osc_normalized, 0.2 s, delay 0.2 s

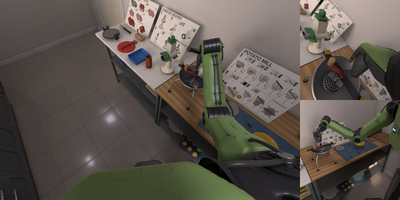R 640 -343 1125, 4 -1 -100, 85 -53 4, 18, tips 15 23 124, 15 69 126, 6 43 74, -10 40 66. Base. Camera 118 -7 1633, 52 -5 -85, -10 -99 0

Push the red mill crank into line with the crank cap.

[0.109, 0.015, 0.013, -0.062, -0.121, 0.090, 0.83, 0.000, 0.012, 0.000, 0.000, -0.024, 0.001, 0.000, 0.000, 0.000, 0.000, 0.000, 0.000, 0.000, 0.000, 0.000]
